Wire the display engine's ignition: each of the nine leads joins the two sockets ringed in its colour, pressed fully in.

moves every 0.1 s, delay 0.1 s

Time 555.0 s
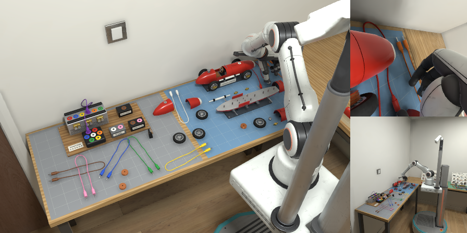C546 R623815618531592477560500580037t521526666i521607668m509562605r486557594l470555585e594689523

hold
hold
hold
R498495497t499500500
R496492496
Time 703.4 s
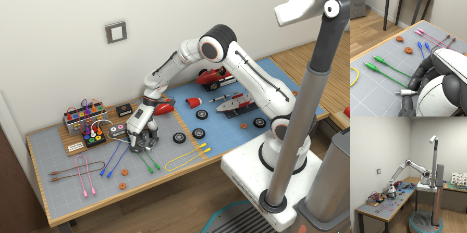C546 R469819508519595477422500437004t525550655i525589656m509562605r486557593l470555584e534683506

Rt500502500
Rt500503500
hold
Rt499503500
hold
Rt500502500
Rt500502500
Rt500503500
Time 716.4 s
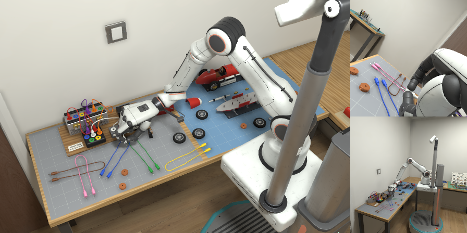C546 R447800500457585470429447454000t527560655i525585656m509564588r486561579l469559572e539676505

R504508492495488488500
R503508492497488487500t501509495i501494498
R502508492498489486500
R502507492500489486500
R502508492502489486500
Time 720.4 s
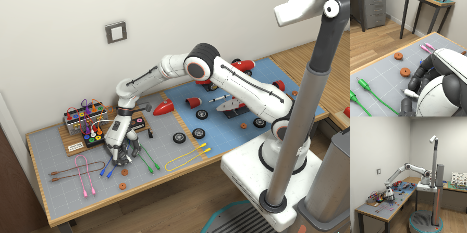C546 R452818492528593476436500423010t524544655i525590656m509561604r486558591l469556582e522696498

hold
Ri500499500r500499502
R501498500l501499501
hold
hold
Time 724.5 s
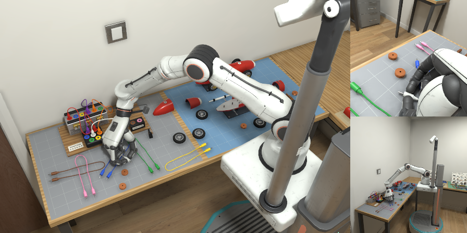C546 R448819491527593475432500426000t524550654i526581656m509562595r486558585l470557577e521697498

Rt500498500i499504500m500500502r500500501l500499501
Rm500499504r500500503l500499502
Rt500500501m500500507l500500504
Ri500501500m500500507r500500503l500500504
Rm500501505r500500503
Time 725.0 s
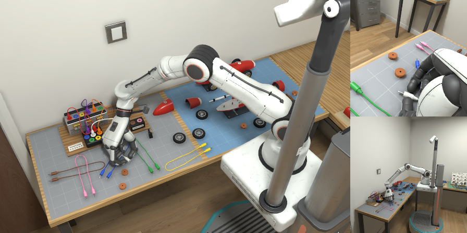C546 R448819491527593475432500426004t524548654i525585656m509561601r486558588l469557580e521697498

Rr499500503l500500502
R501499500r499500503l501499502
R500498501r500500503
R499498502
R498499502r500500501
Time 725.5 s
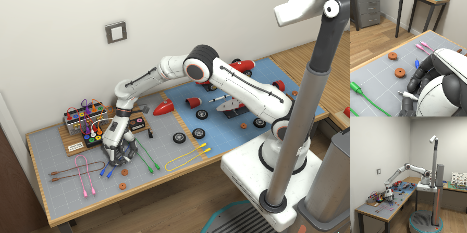C546 R448819492527593475432500426005t524548655i525586656m509561604r486557593l470556584e521697498

R498500502m500500501
R499500502
Rl500500501
hold
hold
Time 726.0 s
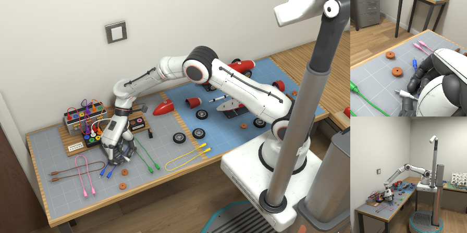C546 R447819493527593475432500426004t524548655i525586656m509561605r486557593l470556585e521698499

Rt500504500i500496500
Rt500505500i500495500
hold
Rt500503500i501495500
Rt500498500i501495500
Rt500500499i500498499l500500499
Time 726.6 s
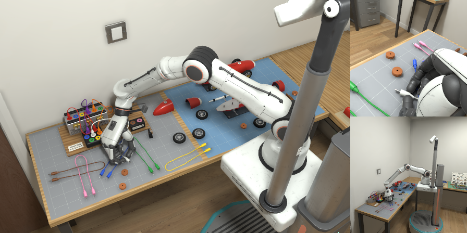C546 R447819493527593475432500426000t524552655i526581657m509561605r486557593l470556585e521698499

Rt501504497i501496497m500500497r500500497l501500497
Rt501509496i501494496m500499495r500500496l501501496
Rr500500496l501501496
Rt501508497i501493497m500500495r500500496l501501496
Rt501508497m500500495r500500496l501501497
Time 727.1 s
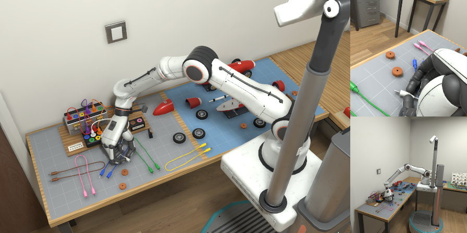C546 R447819493527593475432500426000t525553654i526579656m509561600r486557589l470557580e521698499

Rr500501496l500501497
Ri501492497m500500496r500501496l500501497
Rt501508497m500500496r500501496l500501497
hold
R501497500t501509496i501492495m500501497r500501497l500501497
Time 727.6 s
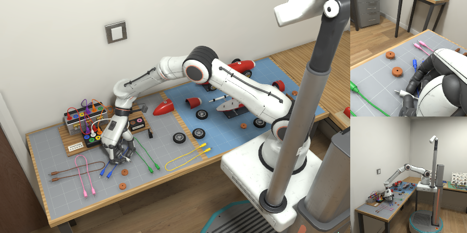C546 R447819493527593475432500426000t524553654i526578657m509561593r486558583l470558575e521698499

R501488500
R502479500498501503500t502510495i502491495m500502498r499502498l500501498
R503475503493504513500
R505476506489508521500t502510496m500502498r499502498l500500499
R505476509490512524500
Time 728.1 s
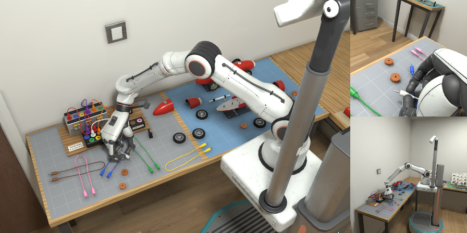C546 R446811493514594468430487429000t525553654i526578656m509563590r486560580l469560573e527689501

R504478510493514524500
R502480511497515524500
R501481512501517523500
R500481513505518521500
R498483513510518520500
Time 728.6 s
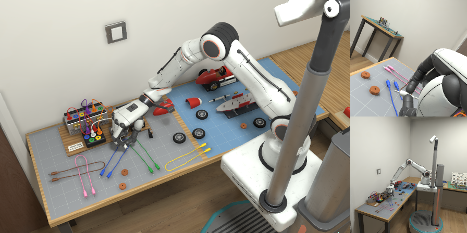C546 R444799499463587467428450451000t525553654i526578656m509564589r485561579l468559572e538676503

R496485514515518517500
R495486514518517514500
R494487514521516511500
R493488515523516509500
R493490515525514506500
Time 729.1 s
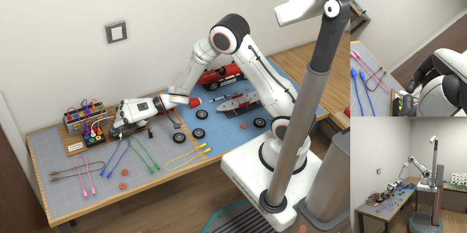C546 R439790509435576509429445456000t525553654i526578656m509564589r485561579l468559572e542666495

R491491516526514504500
R490492515527514502500
R490493515527513499500
R490495515526513496500
R489496515526513495500
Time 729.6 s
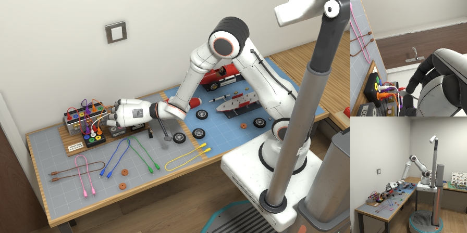C546 R434785521441557557420464453000t525553654i526578656m509564589r485561579l468559572e538664484

R489498513526514492500
R491499511523513491500
R494501506518510491500
R497501502512507493500
R499500499506504496500
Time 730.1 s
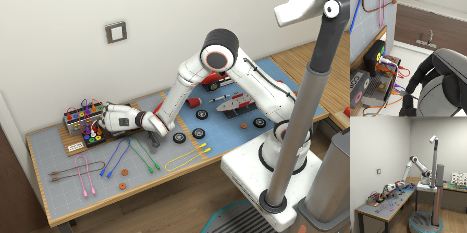C546 R430784528465534587407495464000t525553654i526578656m509564589r485561579l468559572e531669475

R500499499
hold
hold
hold
R501506500
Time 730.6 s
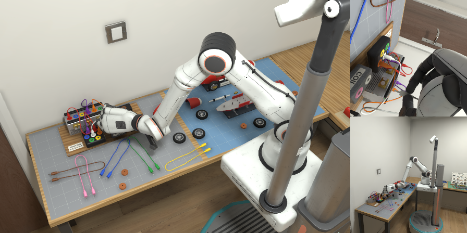C546 R429784528466533588406497465000t525553654i526578656m509564589r485561579l468559572e530669474

R501514500
R500523499500500499500
R500527499
R501525499
R501516500
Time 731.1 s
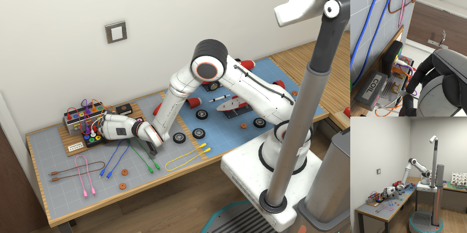C546 R429797528467533588406498466000t525553654i526578656m509564589r485561579l468559572e524678475

R501508500
R502507500
R501505500
R501503500
R502501500
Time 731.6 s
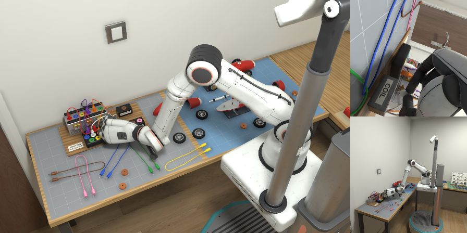C546 R429800528467533588406498465000t525553654i526578656m509564589r485561579l468559572e522681476

hold
R501500500
hold
hold
R502501500t503513494i502489495m500500501r500501500l501500501
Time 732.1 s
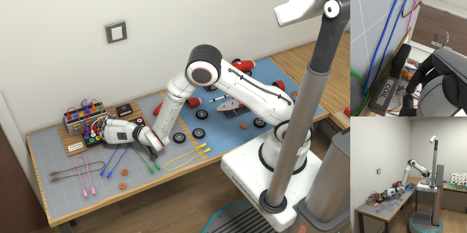C546 R429801528467533588406498465000t524553654i526578656m509564589r485561579l468559572e522681476

R502502500t504520489i503482490r500500501
R502502500t504524486i504478486
R502502500t505524486
R503503499t504525486i503477485m500500499r500501499
Rt505525486l500500499
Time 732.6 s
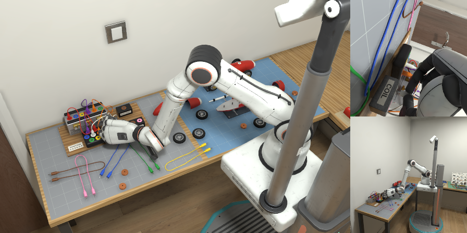C546 R429801528466533588406497465000t524554654i527578657m509564590r486561580l469559573e521681476

Ri504477486
R502502500
hold
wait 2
R503504500499500500500
R503506500499500502500
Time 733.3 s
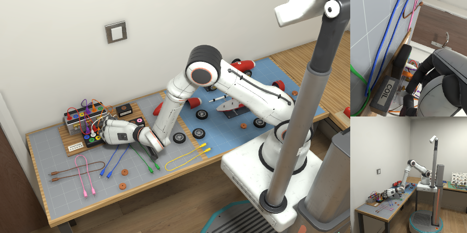C546 R429801528466533588406497465000t524554655i526578657m509564589r486561579l468559572e521681476

R503507500499500502500
R503507500499500502500
R503509500499500502500
R503511500499500502500
R503512500t505524486i505476485
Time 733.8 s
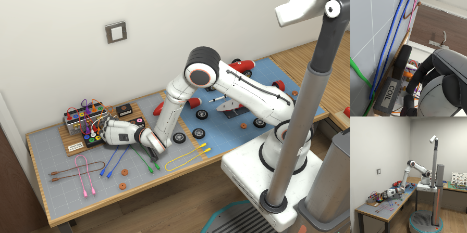C546 R429803528464533587407492465000t522554654i526579657m509564589r486561579l468559572e520684477

R503512500
R503509500
R503509500499501500500
hold
R503509500
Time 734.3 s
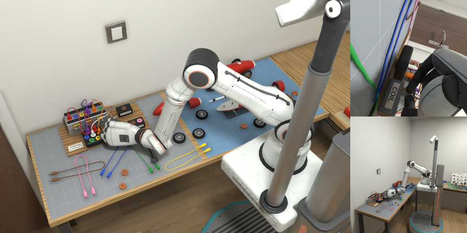C546 R430804528464533587407491465000t521554654i526579657m509564589r486561579l468559572e519685477

R503509500500500499500
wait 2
R502504500t504512494i503487493
R501500500t500499500i500499500
R501499500i500501500
Rt500498500i499502500
Rt500498500i499503500
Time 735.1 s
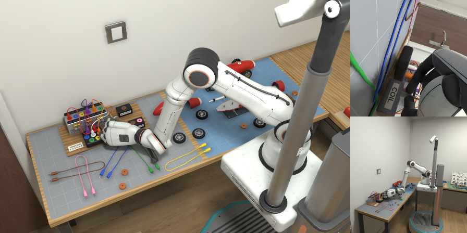C546 R430804528465534587407492465000t521552655i526580657m509564589r486561579l468559572e520684477

R501498500t500498500i499503500
Rt502492500i499509500m500498506r500497504l501498504
Rt502493500i499508499m500497510r500496505
Rt503495500i500505499m499498512r500497509l501497508
Ri500501500m499500509r500499506l500499505
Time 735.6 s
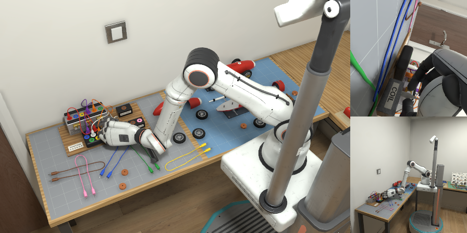C546 R429804528465534587407492465009t523545655i525589656m509561598r486557585l469557577e520684477

Rm500501506l501499503
Rr500500503l501500502
R501497500m500500502r500500503l501500502
R502490497m500500502r500500503l500500502
R505482493r500500503l500500503
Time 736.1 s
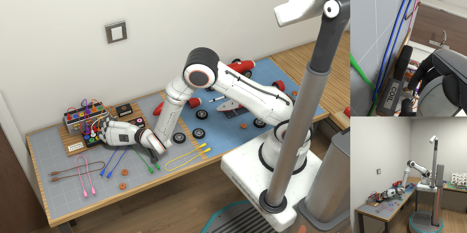C546 R430803527465533587407492465010t524544655i525589657m509562605r486557591l469556582e521683476

R511478481498496501500
R518479471495492502500r500500502
R527484475491487502500l501499501
R534490486487483501500
R541495492484482501500
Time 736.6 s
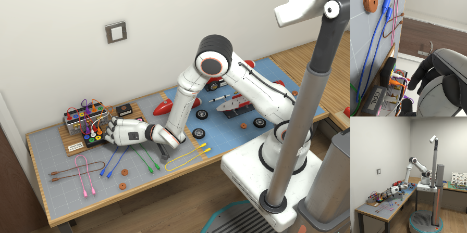C546 R440794516449543574415485450010t524545655i525589657m509562606r486557594l470555585e532669478

R546497492481482500500
R547499491480483498500
R549501491480485496500
R551502492480485495500
R549502493481486494500
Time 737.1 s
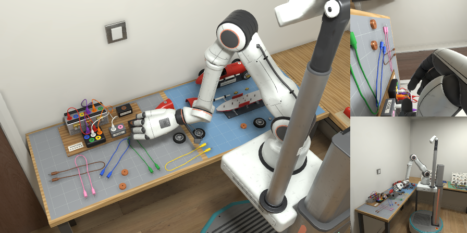C546 R465794509433565536432467434010t524545655i525589657m509562606r486557594l470555585e549661495

R548503493481486493500
R547504493483484491500
R547505494486482489500
R547506493489480486500
R545506493492478484500
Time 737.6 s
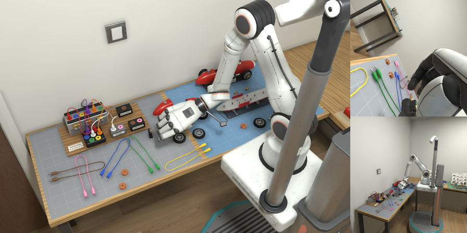C546 R494798502444582493450459424010t524545655i525589657m509562606r486557594l470555585e562660507

R541506494496476483500
R536506494500475483500
R531506494503475482500
R526505495505476482500
R523505495506476483500
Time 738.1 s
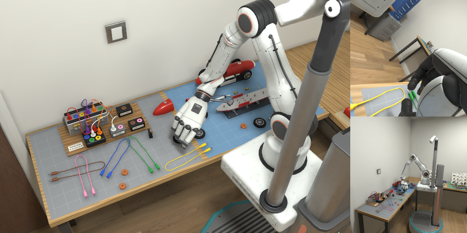C546 R512802498474594478476472407010t524545655i525589657m509562606r486557594l470555585e561660505

R521505494507476483500
R519505494508476484500
R517506494509476485500
R515506494510476485500
R513506493511476485500
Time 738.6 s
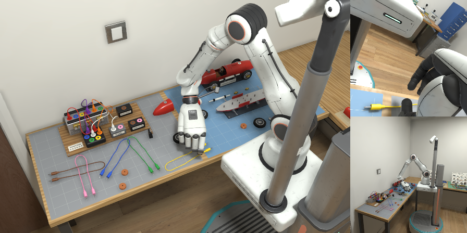C546 R524805496510599490514489402010t524545655i525589657m509562606r486557594l470555585e551661497

R510506494511476486500
R509506494511476487500
R506506495510478490500
R504505496508483493500
R502503498506490495500
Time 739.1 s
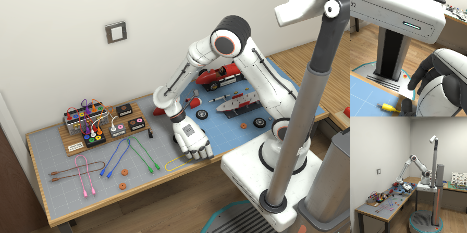C546 R528809494530594517551500414010t524545655i525589657m509562606r486557594l470555585e539664486

R501500500503496498500
R501499500
hold
hold
hold
R508501504
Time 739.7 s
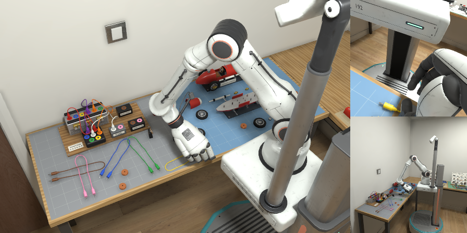C546 R529809495531593521554501416010t524545655i525589657m509562606r486557594l470555585e538664484

R516503509
R525507515
R529512518500501500500
R524515514
R513515508
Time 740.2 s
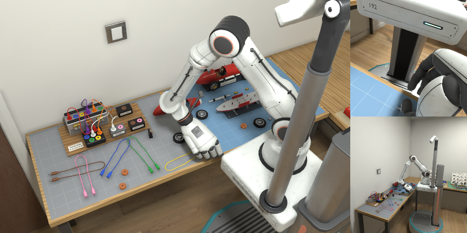C546 R540815502531593520553500415010t524545655i525589657m509562606r486557594l470555585e540665491

R506511502
R502507500
R498503498
R494500495
R492499494
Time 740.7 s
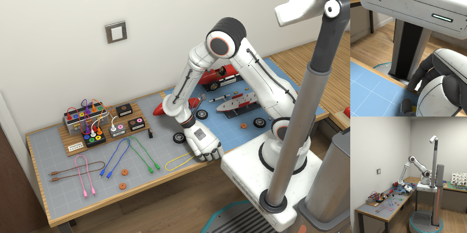C546 R540818502531593520553501415010t524545655i525589657m509562606r486557594l470555585e538668492

R491500494
R491500495
R493499495
R497496497
R499493500
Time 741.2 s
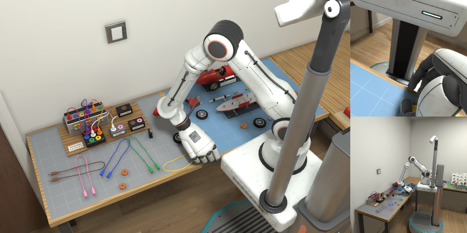C546 R535817499531593521553501415010t524545655i525589657m509562606r486557594l470555585e536668490

R493492501
R485494501
R480499501
R482504501
R490504501
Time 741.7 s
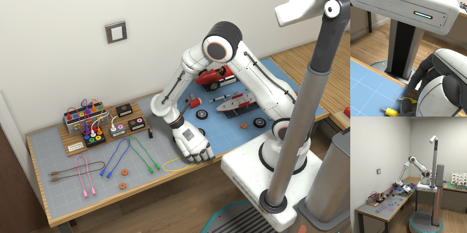C546 R527816499531593520553501415010t524545655i525589657m509562606r486557594l470555585e534670489

R498501500
hold
hold
R502503498500493500500
R503506496500486500500
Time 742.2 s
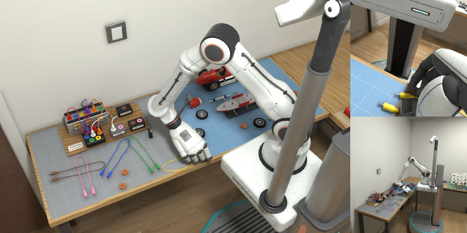C546 R526817499530593521557500418010t524545655i525589657m509562606r486557594l470555585e533671488

R503507495500484500500
R503506496500485501500
R503503497500491501500
hold
hold
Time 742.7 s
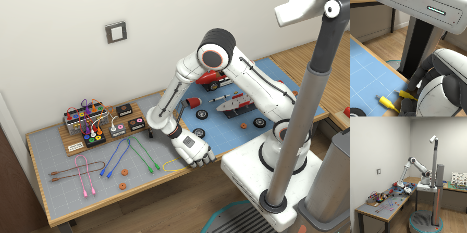C546 R527819498525593527572501431009t524545654i525588656m509562606r486557594l470555585e531671483

hold
Rt500505500i500495500
hold
hold
Rt500503500i501495500
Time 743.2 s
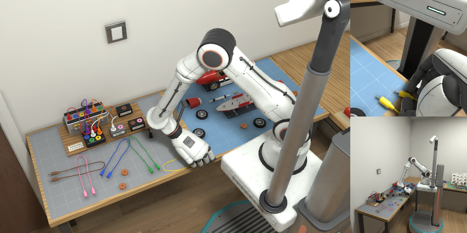C546 R527819498525593527572501431003t525549654i525584657m509562606r486557594l470555585e531671483

Ri501495500
Rt500502500i501495500
Rt499503500i500495500
Rt500499500i500499500
Rt500502499i500497498m500500498r500500498l500501499
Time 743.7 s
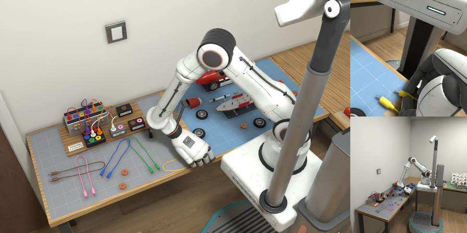C546 R527819498525593527572501431000t525551655i526579657m509562606r486557594l470555585e531671483

Rt501506497i501494496m500499495r500500496l501500496
Rt501508496i502492495r500500496l501501496
Ri501493497m500500495r500500496l501501496
Rt501507498m500500495r500500496l501501496
Rt500504499i500497499r500500496
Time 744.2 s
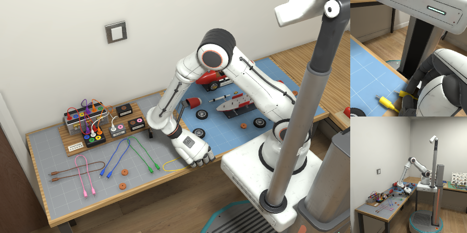C546 R527820498525593527572501431000t525552654i526577656m509562599r486557588l470557579e531672483

Rt500503499m500500496r500501496l500501497
Rm500500496r500501496l500501497
Rm500500496r499501496l500501497
Rm500501496r499501497l500501497
hold
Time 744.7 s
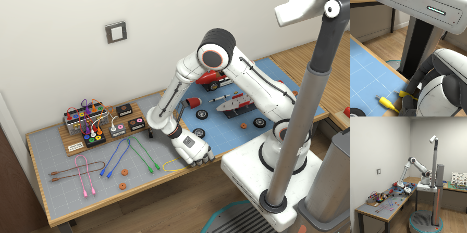C546 R527820498525593527572501431000t525551654i526578656m510562592r486558582l470558574e531671483

R501501500m500502498r500502498l500501499
hold
Rt500504499r500502499
Rt501505498i501496498m500500499r499502499l500500499
Rt501506498i501495498
R501499500t501507497i501494497r500501499
R501493501t501508497i501493497
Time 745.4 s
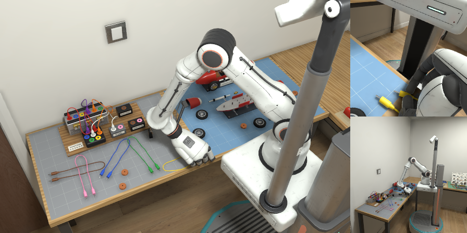C546 R527820498525593527572501431000t525552654i526578656m510563590r485561580l469559573e531671483

R501485501t501507497i501494497m500501499r500500499
R499473502t500504499i500497499
R497462503t500503499
R496457504m500500501
R496459504500500499500t501505498i501496498
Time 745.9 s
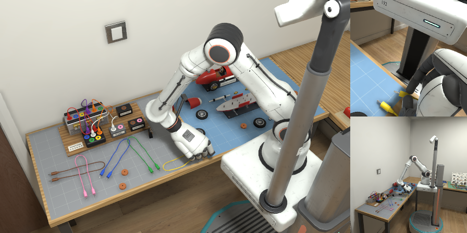C546 R526806499524593527572501431000t524552654i526578657m510564589r486561580l469559572e539662480

R496466504i501495497
R497474503t501506497i501494497
R499486502t501507497i501493496m500500499
Rt501508496
hold
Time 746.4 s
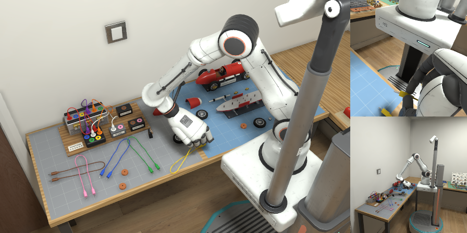C546 R524792500525593527572501431000t525552654i526577656m510564589r486561580l469559572e545657479

Rt501509496i502492496
hold
B501506500
B503518500
B505532500
